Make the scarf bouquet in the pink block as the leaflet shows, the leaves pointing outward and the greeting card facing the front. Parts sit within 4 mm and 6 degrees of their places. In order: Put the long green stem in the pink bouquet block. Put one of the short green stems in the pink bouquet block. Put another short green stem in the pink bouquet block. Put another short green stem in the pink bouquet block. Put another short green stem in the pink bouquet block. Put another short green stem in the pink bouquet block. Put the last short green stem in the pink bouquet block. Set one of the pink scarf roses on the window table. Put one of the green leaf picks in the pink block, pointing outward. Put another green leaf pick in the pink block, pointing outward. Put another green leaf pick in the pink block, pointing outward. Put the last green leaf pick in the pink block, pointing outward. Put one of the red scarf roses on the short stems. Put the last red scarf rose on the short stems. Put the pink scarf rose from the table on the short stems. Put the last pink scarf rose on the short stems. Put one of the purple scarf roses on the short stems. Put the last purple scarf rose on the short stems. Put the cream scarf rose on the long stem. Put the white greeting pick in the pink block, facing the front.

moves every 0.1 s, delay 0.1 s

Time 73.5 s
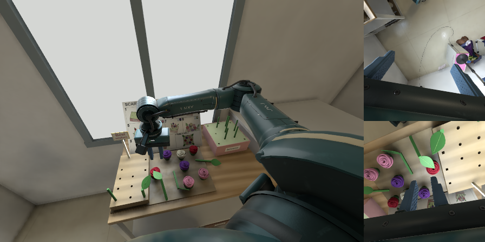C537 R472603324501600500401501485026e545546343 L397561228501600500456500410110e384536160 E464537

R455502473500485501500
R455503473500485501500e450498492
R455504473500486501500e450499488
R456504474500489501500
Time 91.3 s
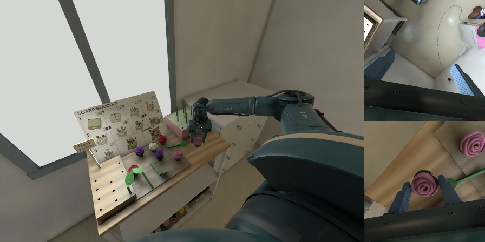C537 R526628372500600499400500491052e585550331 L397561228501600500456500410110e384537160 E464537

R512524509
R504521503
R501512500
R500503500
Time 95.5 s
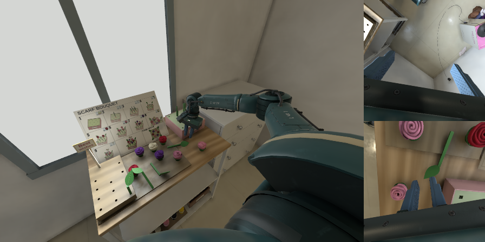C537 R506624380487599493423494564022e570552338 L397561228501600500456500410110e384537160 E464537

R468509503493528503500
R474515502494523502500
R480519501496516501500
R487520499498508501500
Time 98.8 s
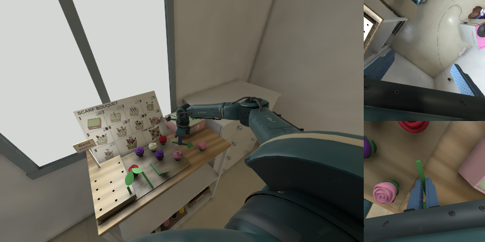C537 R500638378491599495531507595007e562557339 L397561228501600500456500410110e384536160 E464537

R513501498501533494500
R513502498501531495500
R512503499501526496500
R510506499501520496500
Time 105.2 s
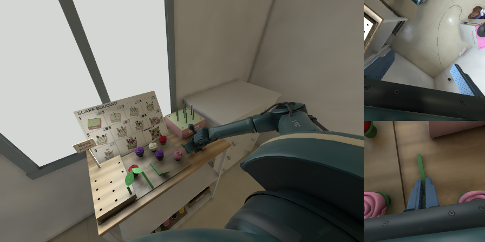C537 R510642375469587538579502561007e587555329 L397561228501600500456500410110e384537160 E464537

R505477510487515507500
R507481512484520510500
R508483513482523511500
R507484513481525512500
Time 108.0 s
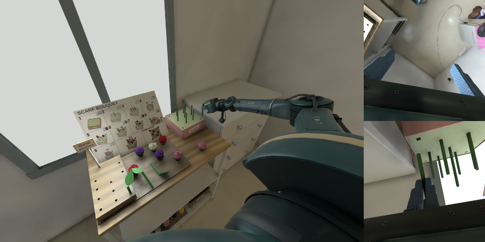C537 R535609427447551568421500439007e592552326 L397561228501600500456500410110e384536160 E464537

hold
hold
hold
hold
R496503498
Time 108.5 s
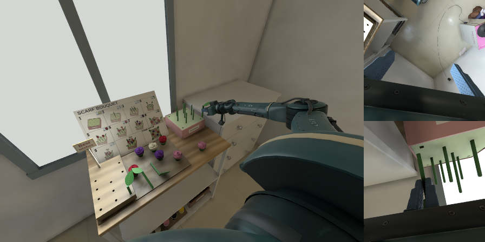C537 R535611427447551568421500439007e591553326 L397561228501600500456500410110e384536160 E464537

R493506497
R494506498499500500500
R498505499
R500506500
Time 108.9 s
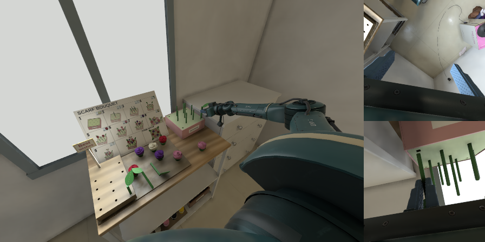C537 R533613427447551568421500439007e591554327 L397561228501600500456500410110e384536160 E464537

R500509500
R500513500
R500518500
R499520500
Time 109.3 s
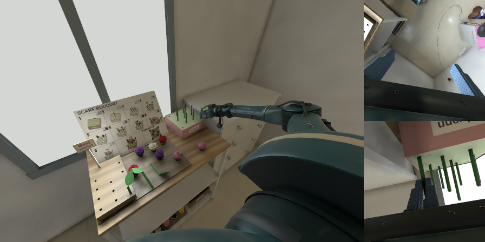C537 R533618427447551568421500439007e589558327 L397561228501600500456500410110e384536160 E464537

R500520500
R500515500
R500510500
hold
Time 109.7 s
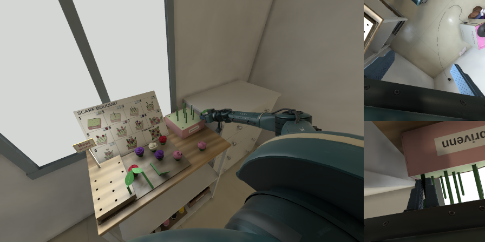C537 R533626426447551568421500439007e587564327 L397561228501600500456500410110e384536160 E464537

hold
R500502500
hold
R500502500500500500513
hold
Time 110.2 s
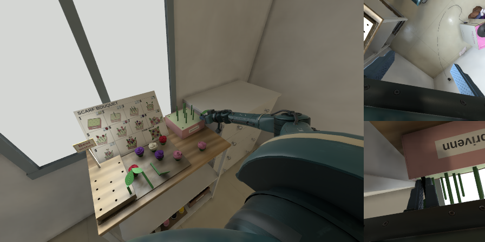C537 R533626426447551568421500439010e587564327 L397561228501600500456500410110e384536160 E464537

hold
hold
hold
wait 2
R507492490
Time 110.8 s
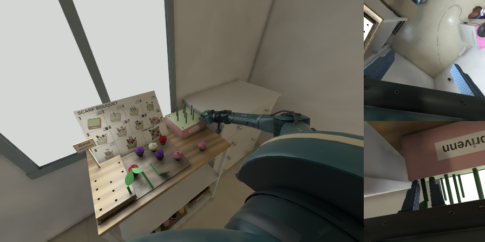C537 R533627426447551568421500439020e587564327 L397561228501600500456500410110e384536160 E464537

R514484477500500499503
R515481466500496498500
R511481461501491497500
R502486462502484494500
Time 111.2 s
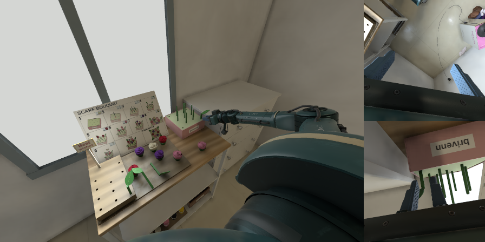C537 R539619413445552565425503434023e600553319 L397561228501600500456500410110e384536160 E464537

R492492464502477491500
R487496468503473490500
R486499471504472489500
R485501472505472489500
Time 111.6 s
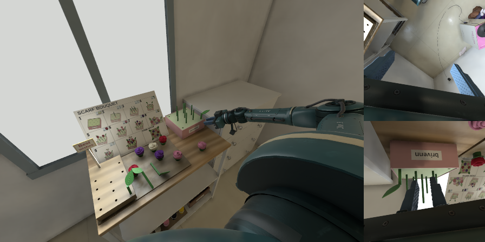C537 R535616399433559545455516412023e603548316 L397561228501600500456500410110e384536160 E464537

R484502473505472489500
R483503474505472489500
R482504474506472490500
R482505475507471490500
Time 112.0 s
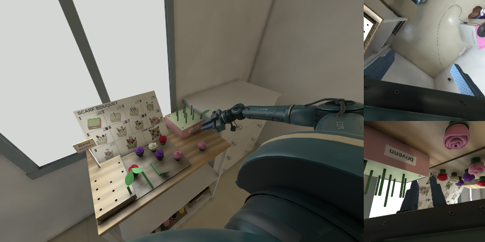C537 R528618387429567520499528404023e602549317 L397561228501600500456500410110e384536160 E464537

R481505475508471490500
R481505475509472490500
R480506476510471490500
R480506476511471490500
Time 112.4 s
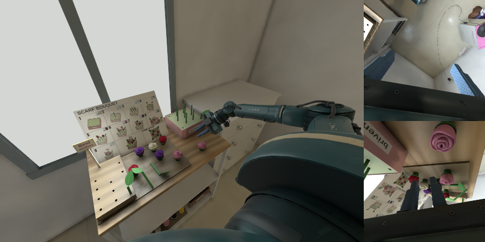C537 R519620376436577500545537419023e599553320 L397561228501600500456500410110e384536160 E464537

R480506476512471490500
R480507476513471490500
R480507477514472490500
R480507477515472491500
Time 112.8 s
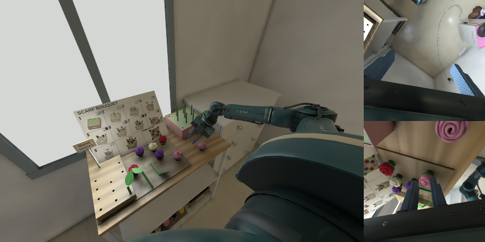C537 R510623365451587491580541456023e594557324 L397561228501600500456500410110e384536160 E464537

R479506477516472491500
R478506477518472492500
R477506478519473492500
R477507478520475493500
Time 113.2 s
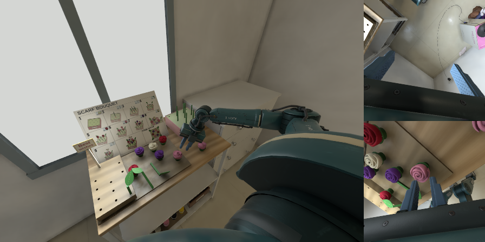C537 R499626354467594500594533510023e588561327 L397561228501600500456500410110e384536160 E464537

R476506479521475494500
R476506479522476495500
R475506480522478495500
R474506479523481496500
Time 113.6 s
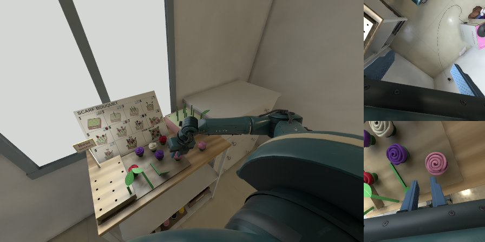C537 R490628346471594518586518547023e580566330 L397561228501600500456500410110e384536160 E464537

R473506479522483498500
R471508478517487499500
R471510479512492500500
R478514487
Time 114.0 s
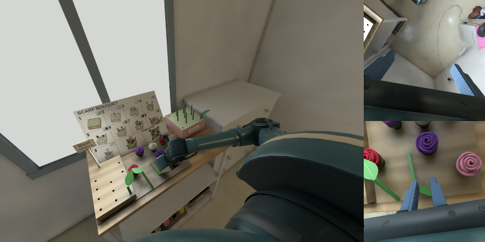C537 R477632336467587536575501566023e569576330 L397561228501600500456500410110e384536160 E464537

R486516496502499500500e485509500
R493510501
hold
hold
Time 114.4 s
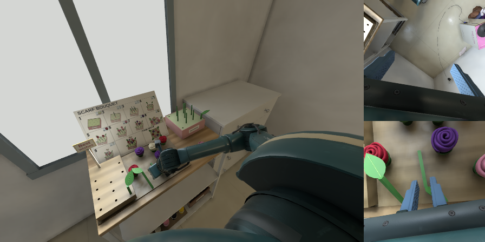C537 R473636335467586538575500567023e565579330 L397561228501600500456500410110e384536160 E464537

hold
R496509504499501500500
R491519507
R491521507
R493517507
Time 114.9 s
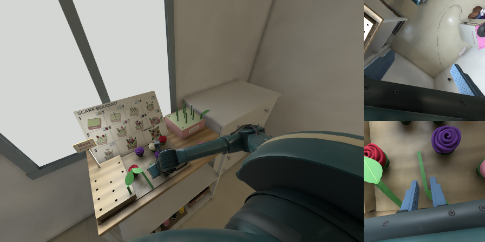C537 R471641337467587537575500566023e562581330 L397561228501600500456500410110e384536160 E464537

R496510504
hold
hold
R501500500500500500477
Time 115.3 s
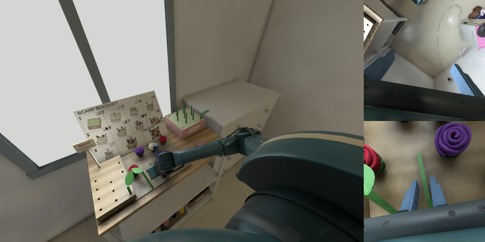C537 R469645339467587537575500566023e561582329 L397561228501600500456500410110e384537160 E464537

hold
hold
hold
hold
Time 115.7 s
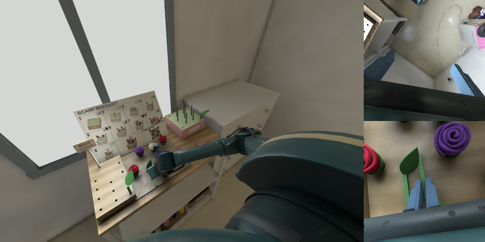C537 R470645339467587537575500566007e561582329 L397561228501600500456500410110e384537160 E464537

hold
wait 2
R500486501501499499500
R501471503502497499500
R503468507505490497500
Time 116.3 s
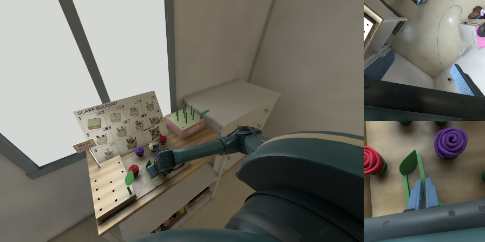C537 R470639339467586538574498568007e562580330 L397561228501600500456500410110e384537160 E464537

R505472512510482494500
R507476516514476491500
R508478517516473489500
R510481519517471488500e513475506
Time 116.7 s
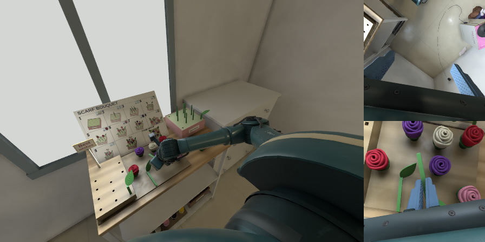C537 R473627346464583543545475586007e566571334 L397561228501600500456500410110e384537160 E464537

R510483521518471487500e514475505
R511485523519471487500
R512487523519472486500
R512488524519473485500
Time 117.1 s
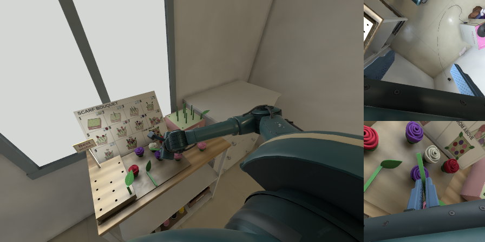C537 R478621356460577549498446584007e573561335 L397561228501600500456500410110e384537160 E464537

R512489524519473485500
R512490524520473485500
R512491525521474484500
R513491525521475483500
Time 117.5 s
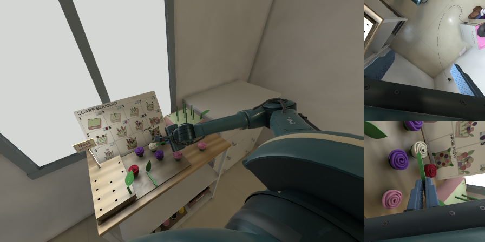C537 R483616366456571555454430554007e579555334 L397561228501600500456500410110e384537160 E464537

R513491525521475483500
R513492525521476482500
R513493524522477482500e508489497
R513493525522477481500
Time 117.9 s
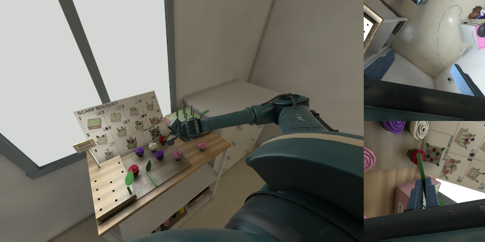C537 R489613377453564560423436508007e584550332 L397561228501600500456500410110e384537160 E464537

R513492525522478481500
R513492525522479481500
R513493524522479480500e508499495
R513494525522481480500e509509493
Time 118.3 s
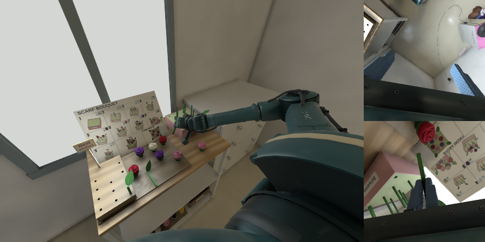C537 R495609388450557565413466463007e587548330 L397561228501600500456500410110e384537160 E464537

R513495525521483482500e509513492
R515496526517487486500e505506495
R515498527512491490500e504501497
R511506520506495494500e500506499
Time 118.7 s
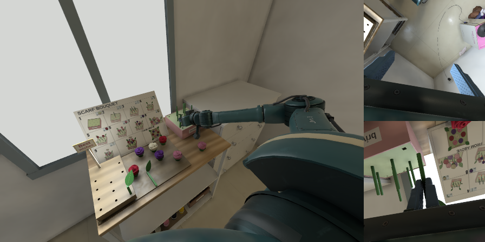C537 R501608400448551568420498441007e590551328 L397561228501600500456500410110e384537160 E464537

R505513510e498513499
R502510503
hold
hold
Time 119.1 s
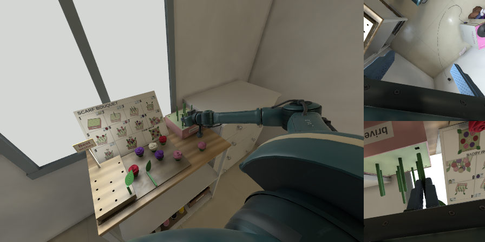C537 R502612403448551568420500440007e590555327 L397561228501600500456500410110e384537160 E464537

R500500500500500500500
R500501500
R500503500
R499506500e499511498
R499509500e499514497
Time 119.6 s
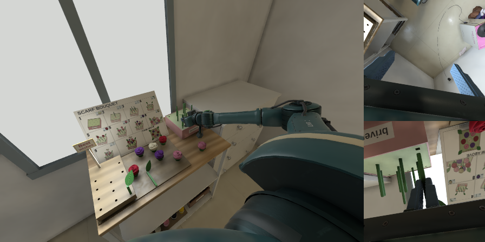C537 R502613403448551568420500439007e589557327 L397561228501600500456500410110e384537160 E464537

R500512500e499513497
R500514501e499519495
R500520500e498525493
R500521500e497525492
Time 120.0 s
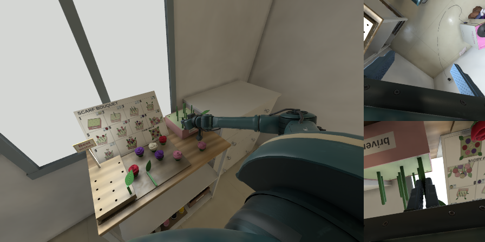C537 R502619403448551568420500440007e589565325 L397561228501600500456500410110e384536160 E464537

R500519500e496523492
R500515500e496518494
R500511500e497511496
hold
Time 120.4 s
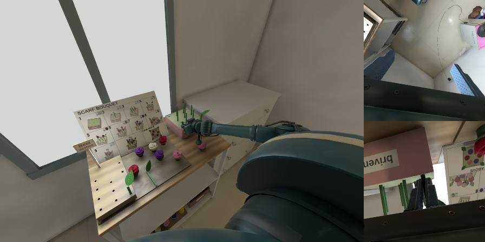C537 R502626403448551569420500440007e587573322 L397561228501600500456500410110e384537160 E464537

hold
hold
R500503500500500499513
hold
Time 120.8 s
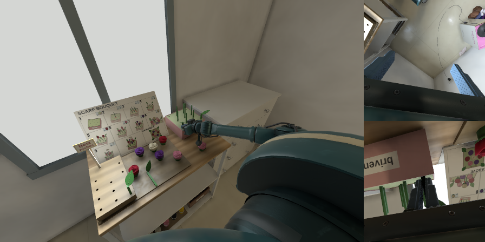C537 R503627403448551569420500440016e587573322 L397561228501600500456500410110e384537160 E464537

R499501501
hold
hold
hold
R506493492
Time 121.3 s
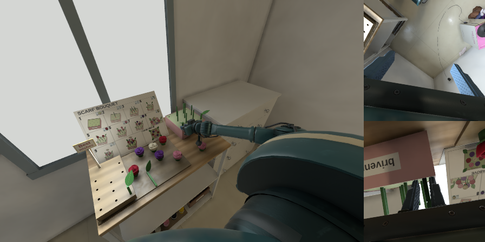C537 R503627403449551569420501440019e587573322 L397561228501600500456500410110e384537160 E464537

R513486484e520490490
R517477483e524486487
R516470485e523482488
R510463490e518476494
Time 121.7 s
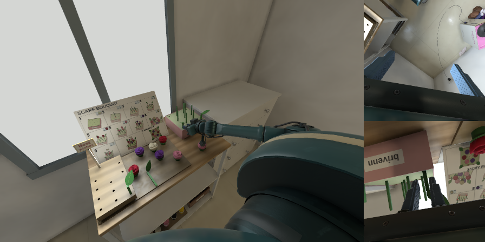C537 R508619397448551569420500440020e597567317 L397561228501600500456500410110e384537160 E464537

R504460495e512475499
R501463499
R500470500
R500483500
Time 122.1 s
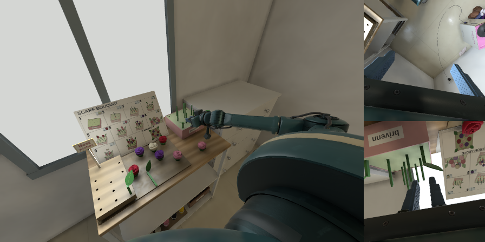C537 R510601395448551569420501440020e600557317 L397561228501600500456500410110e384537160 E464537

R500495500
hold
hold
B500499502
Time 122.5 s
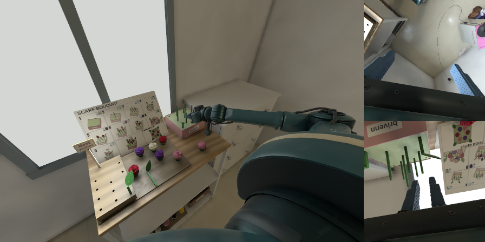C537 R510600395448551569420501440020e601556317 L397561228501600500456500410110e384537160 E464537

B498496507
B496492514
B495487521
B493483529
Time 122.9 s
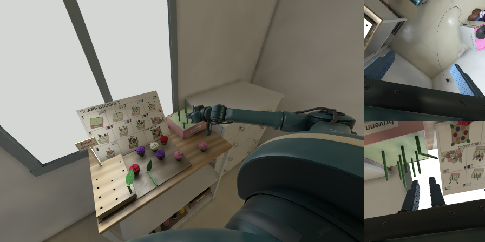C537 R510600395448551569420501440020e601556317 L397561228501600500456500410110e384537160 E464537

B491479535
B490476541
B489473547
B488470552
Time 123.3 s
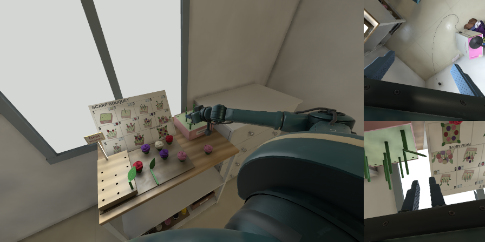C537 R510600395448551569420501440020e601556317 L397561228501600500456500410110e384537160 E464537

B488467555
B487465559
B486463562
B486462563
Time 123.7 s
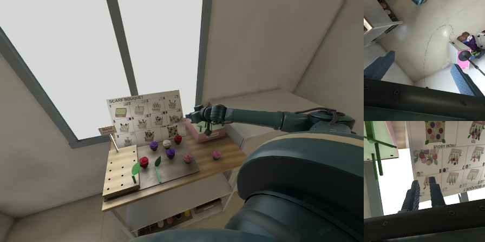C537 R510600395448551569420501440020e601556317 L397561228501600500456500410110e384537160 E464537

B486462564
B485462565
B485463564
B486464561
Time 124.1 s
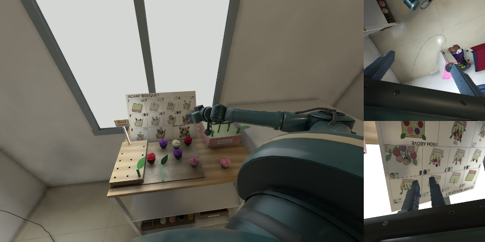C537 R510600395448551569420501440020e601556317 L397561228501600500456500410110e384537160 E464537

B487465559
B488467556
B488470551
B489473547
